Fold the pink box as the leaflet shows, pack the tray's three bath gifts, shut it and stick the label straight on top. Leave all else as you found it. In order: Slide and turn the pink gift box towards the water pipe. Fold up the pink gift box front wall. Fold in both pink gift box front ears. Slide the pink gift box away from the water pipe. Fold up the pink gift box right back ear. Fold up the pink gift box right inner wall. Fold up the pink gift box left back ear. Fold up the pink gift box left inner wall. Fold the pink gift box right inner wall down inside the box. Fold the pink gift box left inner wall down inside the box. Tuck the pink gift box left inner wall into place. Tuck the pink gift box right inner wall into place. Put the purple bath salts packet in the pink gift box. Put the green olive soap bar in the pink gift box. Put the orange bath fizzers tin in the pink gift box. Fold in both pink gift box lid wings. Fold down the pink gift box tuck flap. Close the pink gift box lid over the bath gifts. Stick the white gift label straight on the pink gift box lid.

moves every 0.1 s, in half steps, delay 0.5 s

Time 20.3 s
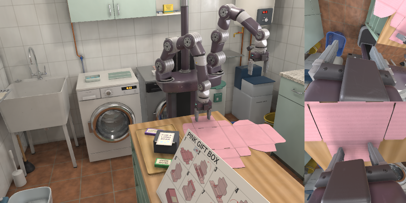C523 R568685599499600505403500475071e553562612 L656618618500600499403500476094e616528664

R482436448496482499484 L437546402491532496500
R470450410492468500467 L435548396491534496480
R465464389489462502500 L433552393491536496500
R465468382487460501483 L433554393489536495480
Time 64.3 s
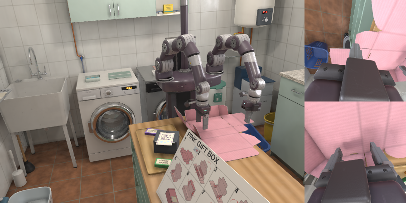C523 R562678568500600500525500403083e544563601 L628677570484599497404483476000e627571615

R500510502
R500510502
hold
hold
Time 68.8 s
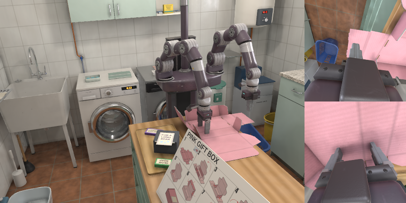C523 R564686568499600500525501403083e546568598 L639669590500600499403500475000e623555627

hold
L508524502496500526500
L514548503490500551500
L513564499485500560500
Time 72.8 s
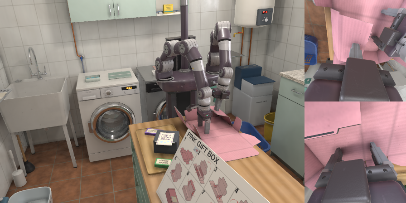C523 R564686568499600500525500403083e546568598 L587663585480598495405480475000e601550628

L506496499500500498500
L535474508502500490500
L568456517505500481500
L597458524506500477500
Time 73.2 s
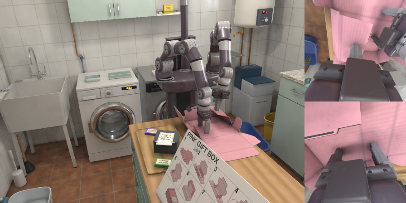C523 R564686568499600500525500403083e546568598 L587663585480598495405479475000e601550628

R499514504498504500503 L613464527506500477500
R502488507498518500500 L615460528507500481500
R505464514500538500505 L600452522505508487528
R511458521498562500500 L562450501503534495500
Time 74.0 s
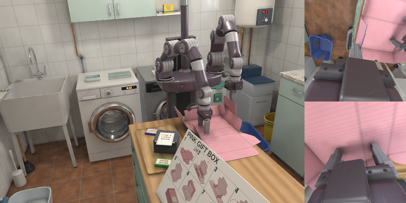C523 R565684568499600500517500401089e546567599 L614651591497600500403498476000e609542637

R516498529500588500500 L480502448501582504507
R516498529500588500500 L481502450497582503500
R514504526500584498500 L481504450493580502500
R511520521500566498500 L480516448495580503500
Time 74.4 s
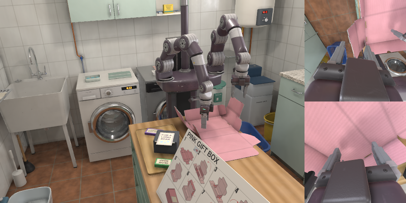C523 R568679574500600500461500408092e547562603 L618644585497600503402497519072e611541637

R507532514500544500500 L484538449501574504500
R502528507500522500500 L491576461505548503500
R501518502 L498604475506522501500
R500510502 L500612492
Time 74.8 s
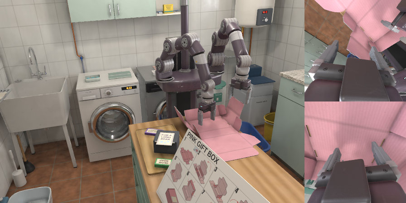C523 R571679579499600500414500450092e549561607 L614644574497600505430495572094e610546628

R500506502 L500604500
R499506504 L499584504
R500510502 L501562504
L501532502
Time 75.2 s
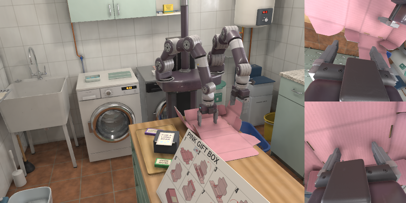C523 R573684581499600500403500476092e552564606 L612656564497600508467491594094e609556618

hold
hold
L500500502
hold
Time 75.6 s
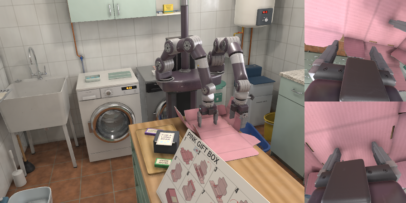C523 R573685581500600500403500475092e553565606 L612676563498600509469491595094e609570609

R499512504 L499498504
R499514504 L499498512
R499516504 L499500520500502500500
R499518504 L500500516
R500520502 L500494508
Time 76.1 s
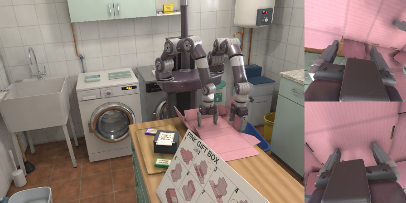C523 R573685581500600500403500475092e553566606 L612678564498600508468491594094e610572608

L500480508504500501500
L499468512506500501500
L498462518508500502500
L496462524508500502500
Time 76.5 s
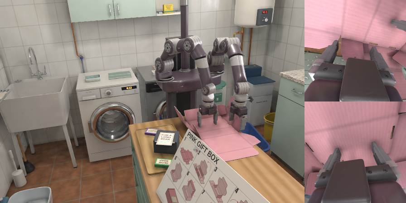C523 R573685581500600500403500475092e553566606 L612678566498600508469491595094e610571609

L494464532510500502500
L493468535509500504500
L493472539509504504500
L494478544510508502500
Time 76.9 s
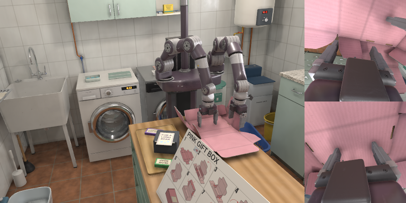C523 R573685581500600500403500475092e553566606 L612675568497599510469490595094e610568610

L491484547510510502500
L489488547510510502500
L489494547508512502500
L489502547506516499500
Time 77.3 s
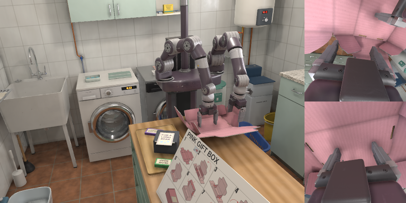C523 R573685581500600500403500475092e553566606 L611667573495599515470485594094e610563614

L489508547504520501500
L487512544504522501500
L489520538504518501500
L488524532504512501500
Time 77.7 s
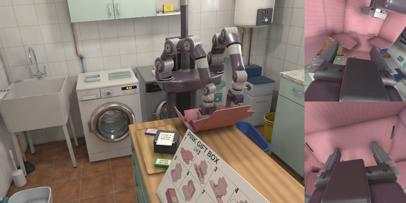C523 R573685581500600500403500475092e553566605 L609663581495598520476480595094e609557618

L491520520
hold
hold
R500514502
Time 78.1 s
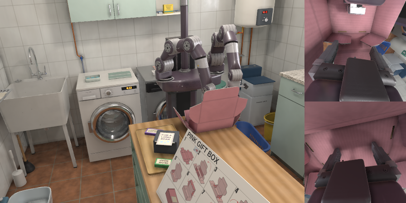C523 R573685581500600500403500475092e553566605 L607664590498598521488479597094e607554622

R499480504 L496512509508504502500
R501438504
R502396500
R497378503500502500481
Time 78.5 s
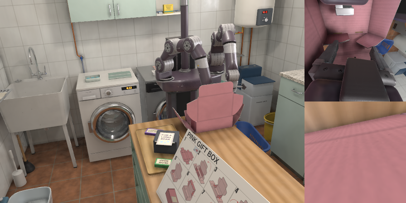C523 R573685581500600500403500475092e553566605 L606666593499598519492481598094e605553623

R478382499
R454396495502500500460
R418426488502500500460
R391456484502500500460
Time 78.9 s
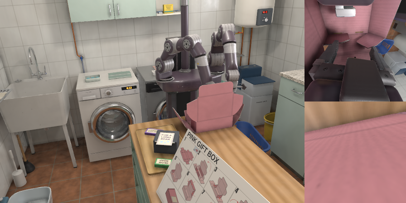C523 R573680581500600500403500475092e551562608 L606666593499598520493480598093e605553623

R377474480500500502467
R373478480500500502500
R373482479500500498500
R377492480503500495500
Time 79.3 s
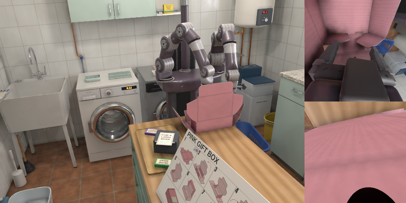C523 R569657581500600500403500476044e541546617 L606666593499598519493481598094e605553623

R396516481505500487500
R420542483505500481500
R459558492505500481500
R494560501504500484500
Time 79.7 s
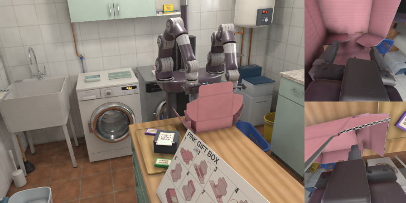C523 R546649577501600500403501476000e527540619 L606666593499598520493480598094e605553623

R507538504
R505514503499500498500
R501502502
hold
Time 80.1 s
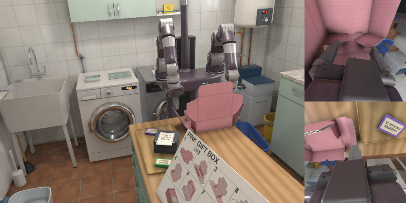C523 R525652572511599503404512476000e515541614 L605666593500598520493480598094e605553623

R503502503500500498500
R520506509502500490500
R539510516503500486500 L498512510506502501500
R551498519500500498500 L495516511498502501500
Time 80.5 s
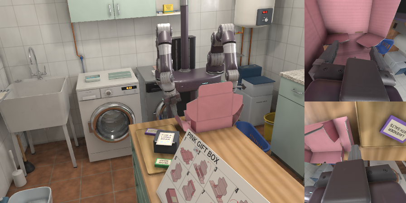C523 R524660572519598505405519477000e513546609 L605666593500598520493480598093e605553623

R555482520499500514500 L493518513490500500490
R557474518494500525500 L494518509490498500500
R555476518493500527500 L495520503494496501482
R552478515494500523500 L495524497492492500500
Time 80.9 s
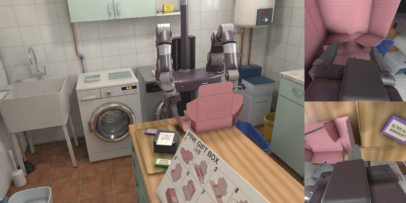C523 R525661573521598505405522477000e513547609 L605666593499598520493480598093e605553623

R544480513495500519500 L495522495488490499491
R527488507497500512500 L496526493486486499500
R512494503 L496524491482482498492
L496526491480482497500
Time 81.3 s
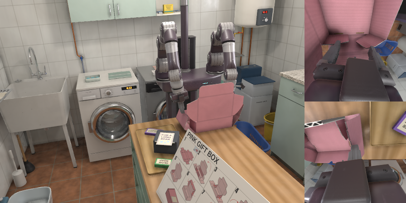C523 R535659575517598504404517477000e521544612 L605666594500599513493487599083e605551625

R500500500 L498522491483484496500
L499522496490490498500
hold
hold
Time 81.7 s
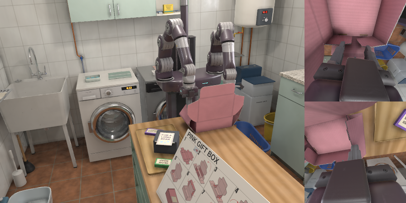C523 R545655578500600500403500476000e529541617 L604667592500600505486495599059e604551626

R516520504500500500540
R529542507500500500540
R528558505500500500540
R520564503500498500538
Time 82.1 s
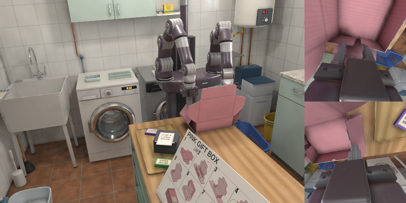C523 R545654578500600500403500476000e529541617 L603668590502600493477507597049e603550629

R512568501
R508568500502500500479
R506566499
R504564499500500502474
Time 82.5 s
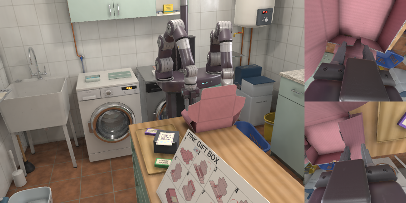C523 R548658579500600500403500476040e531543615 L603668590502600492476508597050e603550629

R499552496
R499538498500500500492
R497522497500500500494
R499516498500500500486
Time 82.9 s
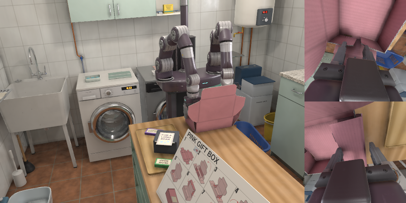C523 R551671580500600500403501476072e536552608 L603668590502600492476508597049e603550629

R495510497
R491506496498502500490
R487504495498502500490
R487504495500500500490
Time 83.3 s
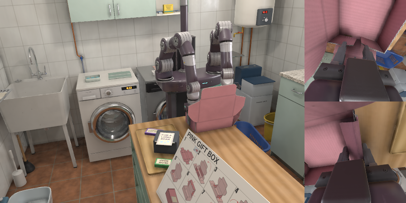C523 R550681580500600500403500476040e539559603 L603668590502600492476508597049e603550629

R489502495500500502490
R491500496500500502490
R493500496500500502491
R494500499500500502492
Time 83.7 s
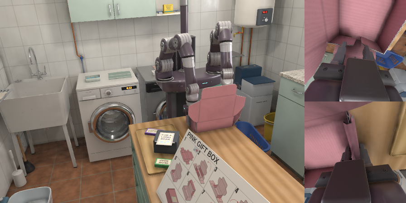C523 R549683580500600500403500476026e538561602 L603668590502600492476508597050e603550629

R496498499500502502493
R496498499500502500493
R496498499500500500494
hold
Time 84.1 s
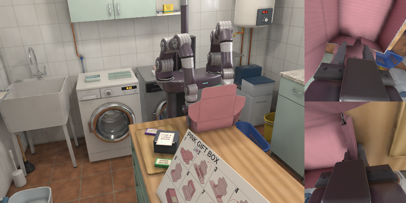C523 R548684579501600500403501475016e537561601 L603668590501600492476508597049e603550629

hold
R498514500500500500504
R500528500
R500532500
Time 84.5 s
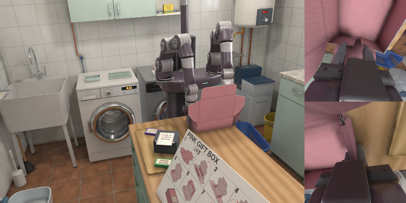C523 R548684579500600500403500476012e537561601 L603668590501600492476508597049e603550629

R500526502502500500510
R500514502502500500508
R502502500
R502500500
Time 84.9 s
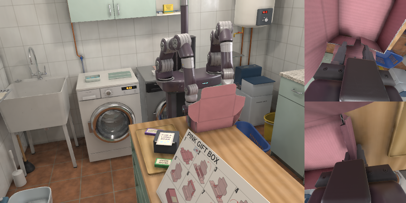C523 R548684579500600500403500475013e537561601 L603668590501600492476508597048e603550629

hold
hold
hold
hold
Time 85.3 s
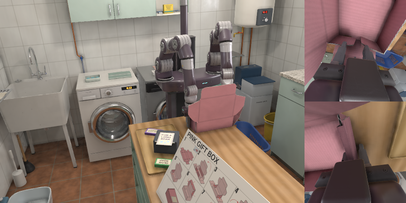C523 R547685579500600500403500475022e538562600 L603668590502600492476508597049e603550629

R502506500 L505508503502498499500
R502510500 L507494506502496499487
R500512500 L507462504506488501500
L506432501508478502460
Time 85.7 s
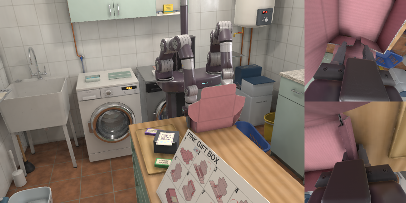C523 R547685579500600500403500475022e538562600 L603668590502600492476508597049e603550629

L506426499508454502473
L510438502506432501496
L513454505503422503500
L517464508503418503495
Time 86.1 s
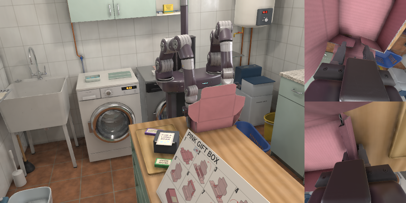C523 R548685579500600501403500475021e538562600 L604667591502600494474507596038e603550629

L521472507504418501500
L527480509502420500500
L533486510500420500500
L538490511500420500500
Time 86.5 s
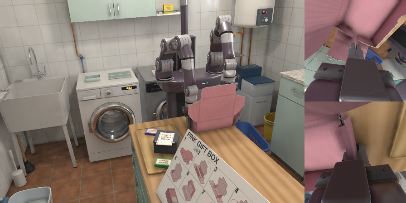C523 R548685579500600501403500475021e538562600 L605654591501600498446502584003e605543636

L551496512501420502500
L562502515501426506500
L568522518499452514500
L560544517495480521500
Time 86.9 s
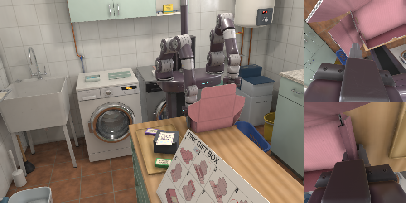C523 R548685579500600501403500475021e538562600 L610647593500600500406500533000e607540640

L531558508495494519500
L502558500497500514500
L490538498498502508500
hold
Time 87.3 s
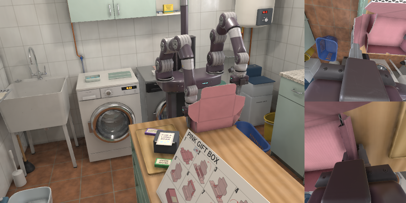C523 R548685579500600501403500475021e538562600 L622647596496600499402496479000e612539642

hold
hold
L500500500
L496500499
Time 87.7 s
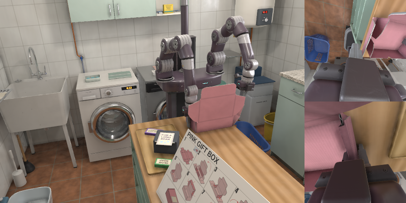C523 R548685579500600501403500475021e538562600 L627658597483598497405483475000e621545638

L473496493500500502500
L448492485499500504500
L438486483501500494500
L440482485504500483500
L442480486506500477500
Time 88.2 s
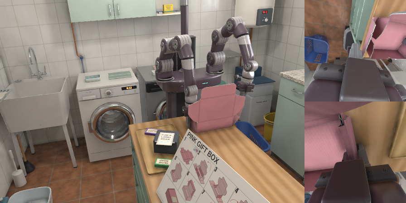C523 R548685579500600501403500475021e538562600 L627659597482598496405482475000e622546637

L442486484506500477540
L446506485504500484500
L452528486502500492540
L467550490500500498528
